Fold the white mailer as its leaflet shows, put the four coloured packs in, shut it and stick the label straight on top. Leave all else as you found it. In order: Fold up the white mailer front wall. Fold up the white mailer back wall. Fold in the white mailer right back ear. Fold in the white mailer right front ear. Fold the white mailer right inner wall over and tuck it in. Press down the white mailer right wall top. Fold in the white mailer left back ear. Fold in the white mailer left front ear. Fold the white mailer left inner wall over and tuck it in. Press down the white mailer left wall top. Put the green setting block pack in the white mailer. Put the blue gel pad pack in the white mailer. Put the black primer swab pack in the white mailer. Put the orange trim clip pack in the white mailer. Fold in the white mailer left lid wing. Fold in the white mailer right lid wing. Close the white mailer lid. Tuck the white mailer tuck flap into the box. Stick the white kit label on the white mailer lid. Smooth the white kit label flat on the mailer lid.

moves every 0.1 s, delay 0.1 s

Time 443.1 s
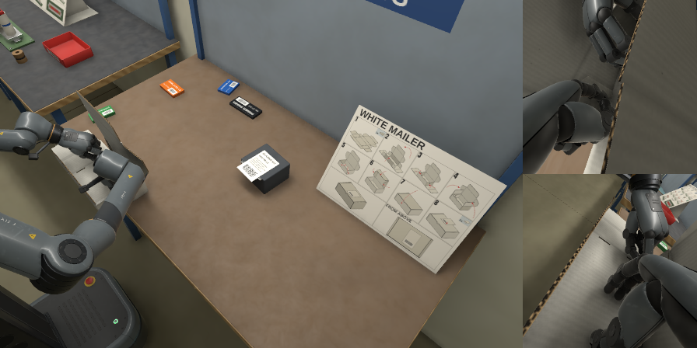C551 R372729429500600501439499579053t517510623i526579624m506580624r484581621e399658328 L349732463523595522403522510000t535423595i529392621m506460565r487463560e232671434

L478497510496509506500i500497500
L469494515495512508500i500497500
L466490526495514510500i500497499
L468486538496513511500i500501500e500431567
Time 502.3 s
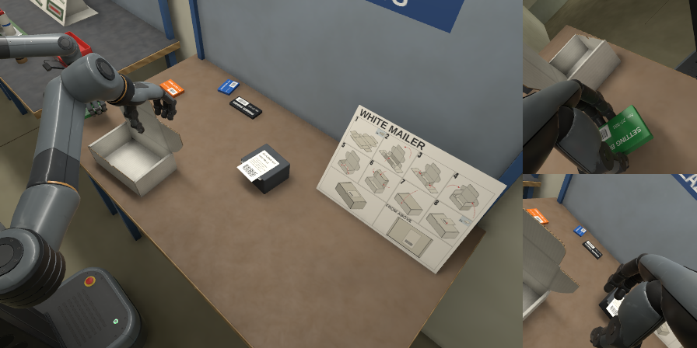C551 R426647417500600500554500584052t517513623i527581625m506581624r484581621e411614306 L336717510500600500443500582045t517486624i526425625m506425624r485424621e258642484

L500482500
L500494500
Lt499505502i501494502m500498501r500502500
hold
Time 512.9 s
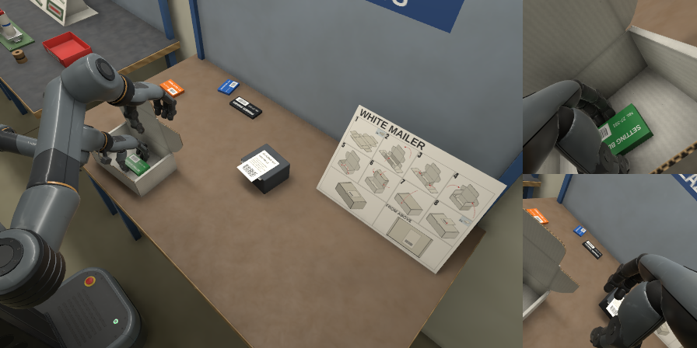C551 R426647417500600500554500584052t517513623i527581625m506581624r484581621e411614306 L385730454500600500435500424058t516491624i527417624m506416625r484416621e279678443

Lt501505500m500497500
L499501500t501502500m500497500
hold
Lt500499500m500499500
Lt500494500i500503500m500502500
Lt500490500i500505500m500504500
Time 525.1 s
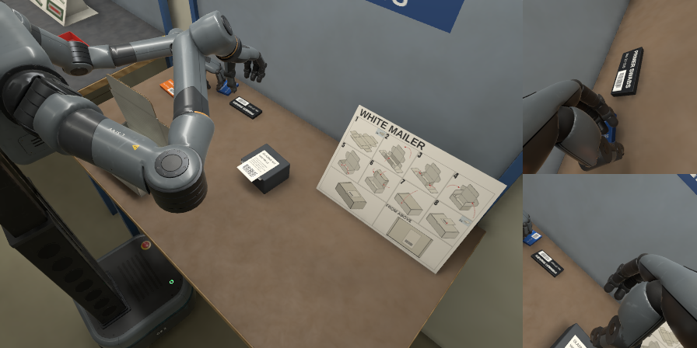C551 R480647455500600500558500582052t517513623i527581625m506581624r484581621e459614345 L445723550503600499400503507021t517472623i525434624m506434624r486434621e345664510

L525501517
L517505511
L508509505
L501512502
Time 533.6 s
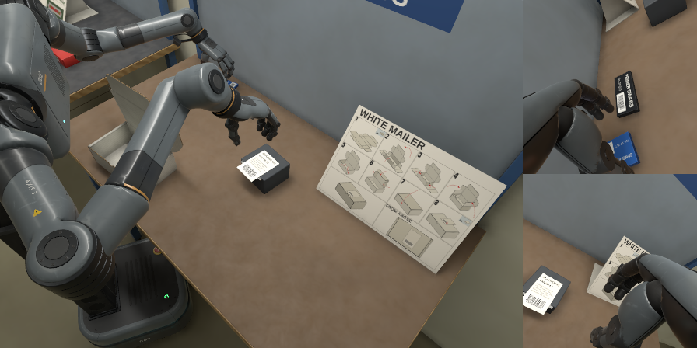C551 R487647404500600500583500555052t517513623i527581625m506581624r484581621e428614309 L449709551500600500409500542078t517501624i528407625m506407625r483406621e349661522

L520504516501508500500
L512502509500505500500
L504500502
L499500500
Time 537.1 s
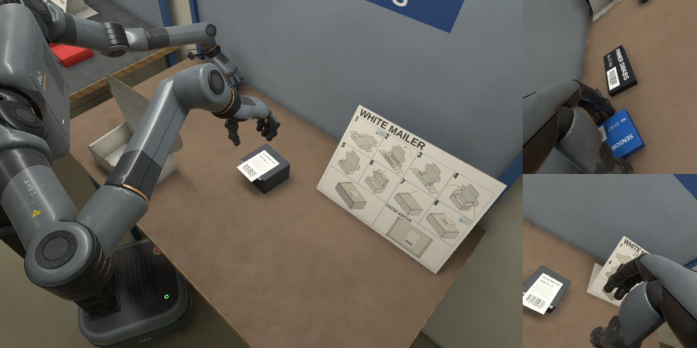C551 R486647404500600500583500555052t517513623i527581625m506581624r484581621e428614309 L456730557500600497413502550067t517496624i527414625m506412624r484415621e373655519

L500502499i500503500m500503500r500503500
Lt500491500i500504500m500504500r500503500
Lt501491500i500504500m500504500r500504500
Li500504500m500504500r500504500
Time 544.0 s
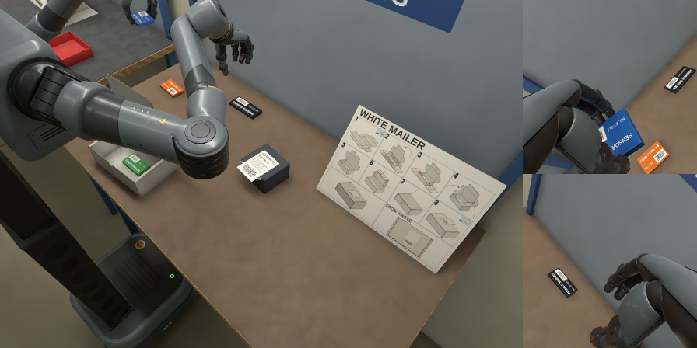C551 R472649477500600500546500589053t517512623i527582625m506582624r484581621e468617365 L393648543500600500416500445053t517489623i527420624m506419625r484419621e304656517

R503542538500505500500r500502500
R502541537500505499500t500497500i500503500m500503500r500503500
R502541535501505499500
R502541535501505499500t500497500i500503500m500503500r500503500
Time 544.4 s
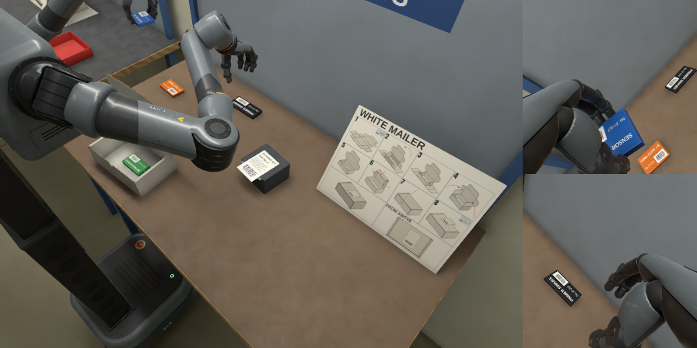C551 R473667492500600499553501585060t517509623i527585625m506585624r484585621e469631381 L393648544500600500416500445053t517489623i527420624m506419625r484419621e304656517

R503541535501505500500
R503541536501505500500t500496500i500503500m500503500r500503500
R503542536500505499500
R502541536500505499500t500496500i500504500m500504500r500504500e486514537
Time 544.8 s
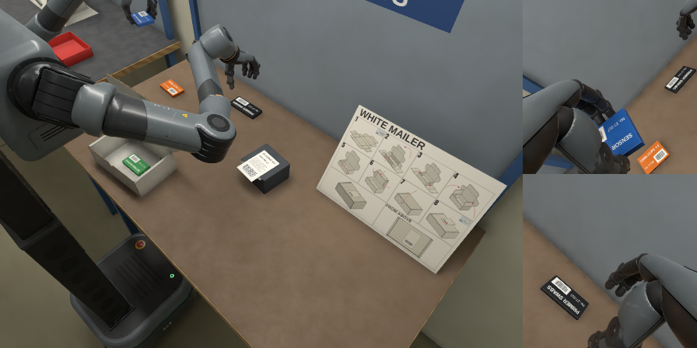C551 R475684507499600500559501581066t517505624i527588625m506588624r484588621e465641397 L393648543500600500416500445053t517489623i527420624m506419625r484419621e304656517

R502541536501505499500
R503540536501505499500t500497500i500503499m500503500r500504500
R502538533501504499500m500502500r500502500
R501524521501503499500
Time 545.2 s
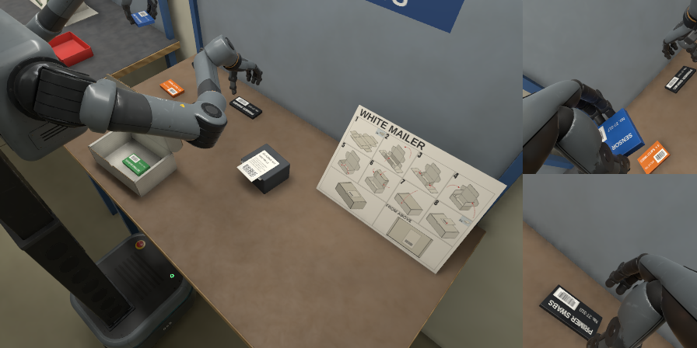C551 R476702523499600499565501576074t517502624i528592625m506592624r483592621e458647413 L393648543500600500416500445053t517489623i527420624m506419625r484419621e304656517

Ri500501500
hold
hold
hold
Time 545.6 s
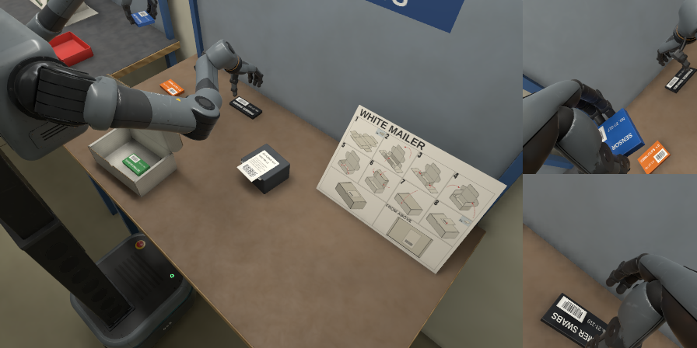C551 R476708528500600499567500574077t517500623i528593624m506593624r483593621e454648419 L393648543500600500416500445053t517489623i527420624m506419625r484419621e304656517

R500518501502500500500
R499534503503500500500
R499536502502501500500
R500528501502501500500
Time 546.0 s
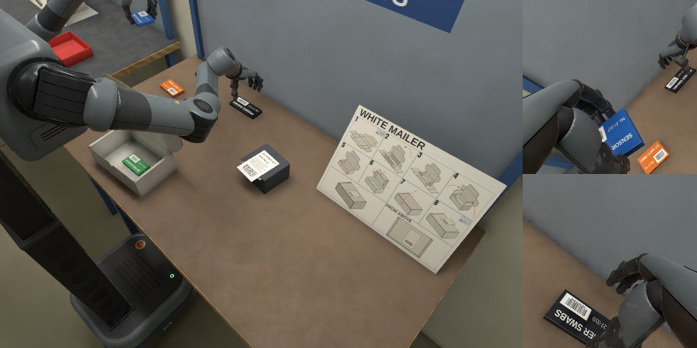C551 R476715528500600502567499574077t517500623i528593624m506593624r483593621e452651420 L393648543500600500416500445053t517489623i527420624m506419625r484419621e304656517

R500523499
R499520499501500500500
R499517500e495502505
R500515500
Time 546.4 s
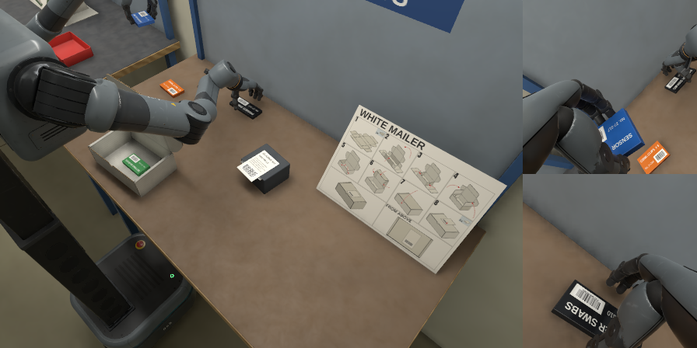C551 R476726529500600503568498574077t517500623i528593624m506593624r483593621e447654422 L393648543500600500416500445053t517489623i527420624m506419625r484419621e304656517

R501509500
hold
hold
R500499500
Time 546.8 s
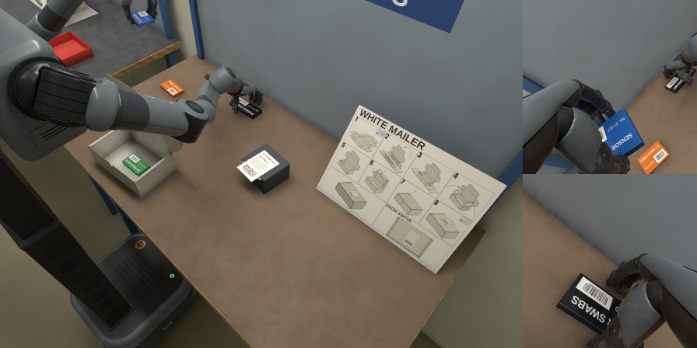C551 R476730529500600503568498574077t517500623i528593624m506593624r483593621e446655423 L393648543500600500416500445053t517489623i527420624m506419625r484419621e304656517

hold
R500501500
R500502500
R500502500
hold
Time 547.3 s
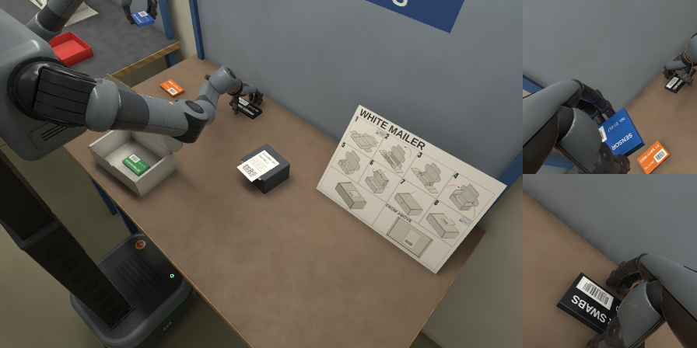C551 R476730529500600504568498574077t517500623i528593624m506593624r483593621e446655424 L393648543500600500416500445053t517489623i527420624m506419625r484419621e304656517

hold
R500501500
R500503500
hold
hold
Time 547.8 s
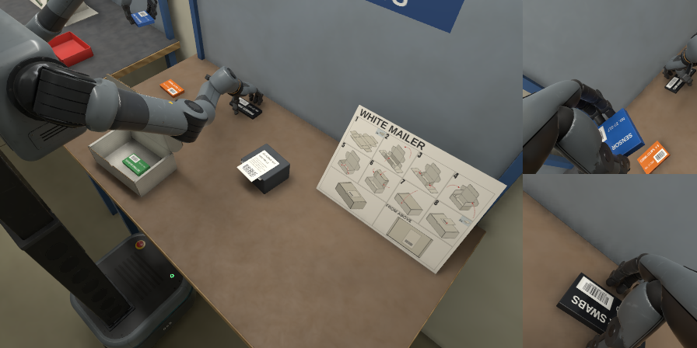C551 R476731529500600504568498574077t517500623i528593624m506593624r483593621e445655424 L393648543500600500416500445053t517489623i527420624m506419625r484419621e304656517

hold
Rt500506500i499493500m500494500r500495500
Rt500512500i499487500m500489500r501490500
Rt500513500i499487500m500488500r501489500
Rt500513500i499487500m500488500r501489500
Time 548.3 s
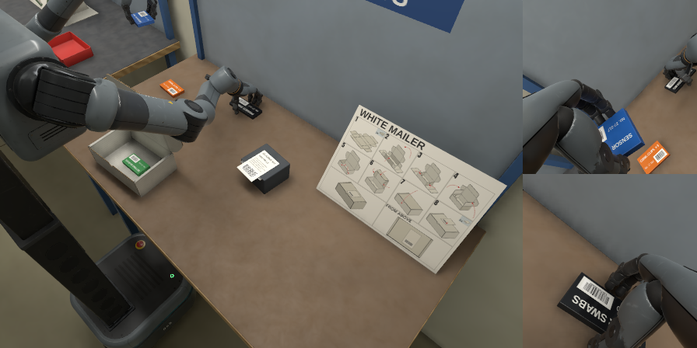C551 R476731529499600503568498574064t516504623i527583624m506585624r484586621e445655424 L393648543500600500416500445053t517489623i527420624m506419625r484419621e304656517

Rt500513500i500495500m500494500r501490500
Rt501507500i500499500m500495500r500495500
Rt501503500i500499500m500500499r500499500
Rt501507500i500496500m500499500r500499499 Lt500490499i500504500m500504498r500502499
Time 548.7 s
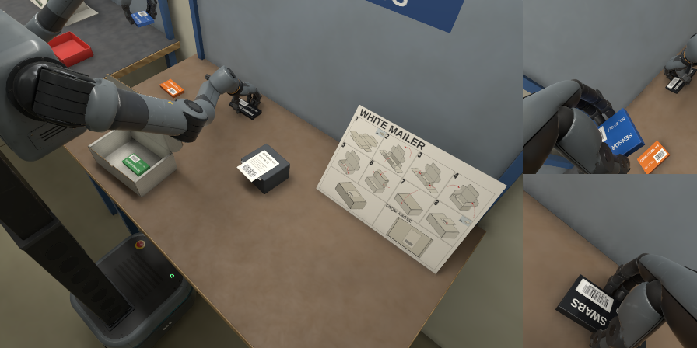C551 R476730529499600503568498574052t516509623i526578625m506577625r485577621e445655424 L393648543500600500416500445053t517489623i527420624m506419625r484419621e304656517

Rt501510500i500494500m500498500
Rm500498500
Rt501512499i500494499m500497499
hold
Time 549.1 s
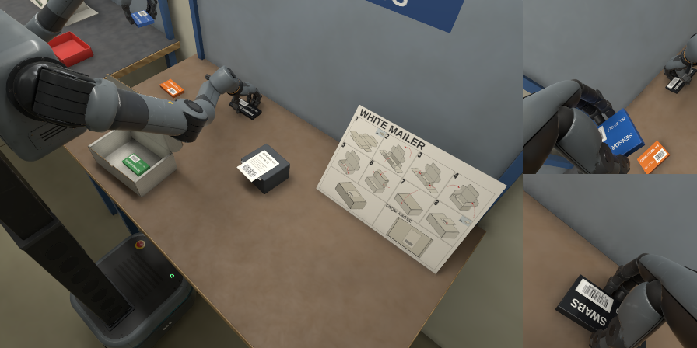C551 R476730529499600503568498574051t517509623i526576625m506577624r485577621e445655424 L393648543500600500416500445054t517489623i527419625m506419624r484419621e304656517

hold
R500498499t500512500
R500494499
R500489500
R500485500
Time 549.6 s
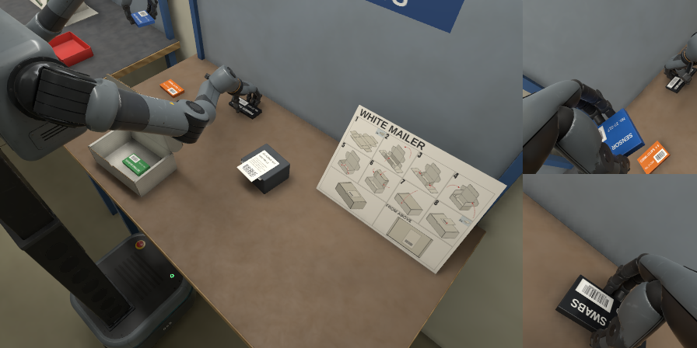C551 R476729529500600503568498574051t516509624i526576625m506577624r485577621e446655423 L393648543500600500416500445054t517489623i527419625m506419624r484419621e304656517

R500481500
R500481500
R500487500
hold
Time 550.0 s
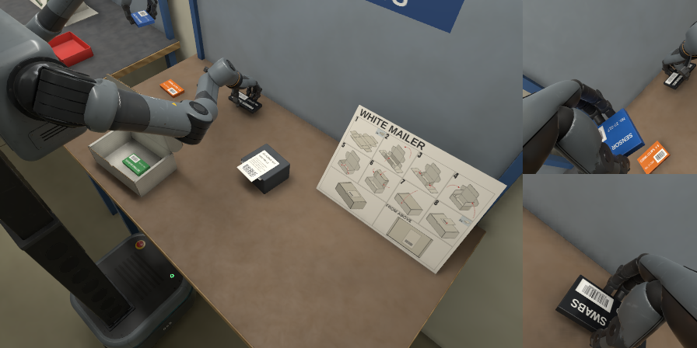C551 R476722529500600504568497574051t516510624i526576625m506577624r485577621e449653421 L393648543500600500416500445054t517489623i527419625m506419624r484419621e304656517

hold
hold
R500486500
R500471499
R499463494500499500500e517488488
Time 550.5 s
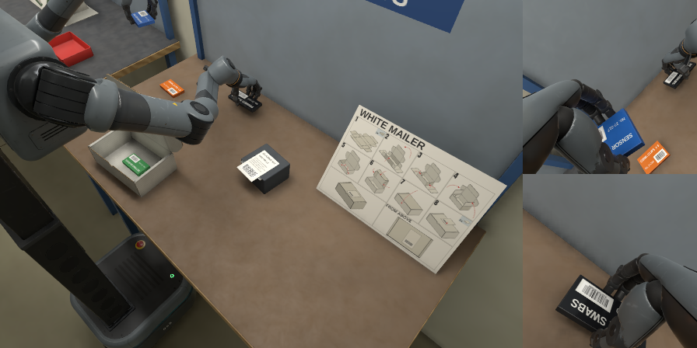C551 R476719529500600504568497574051t516510624i526576625m506577624r485577621e450653420 L393648543500600500416500445054t517489623i527419625m506419624r484419621e304656517

R498463488500498500500
R498462479499497500500
R497461471499496501500
R496461466499495501500
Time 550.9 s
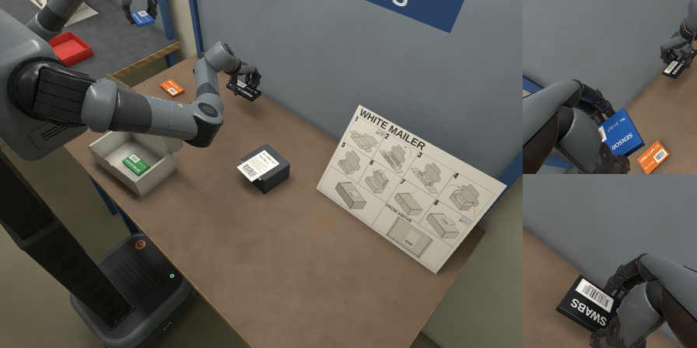C551 R475703524500600504566497575051t516510624i526576625m506577624r485577621e457648412 L393648543500600500416500445054t517489623i527419625m506419624r484419621e304656517

R496461465499495500500
R496461465498495500500e516481466
R496461466498495501500e514479467
R496460466498495501500e512477467
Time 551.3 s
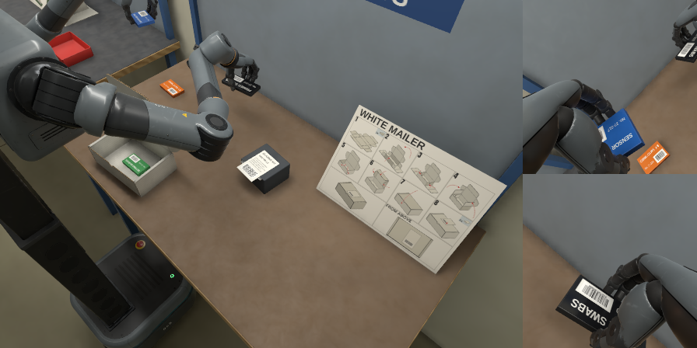C551 R474686509500600503560497580051t516510624i526576625m506577624r485577621e465642397 L393648543500600500416500445054t517489623i527419625m506419624r484419621e304656517

R496461466499495500500
R496460465499494500500
R496460465498494501500
R496460465498495501500
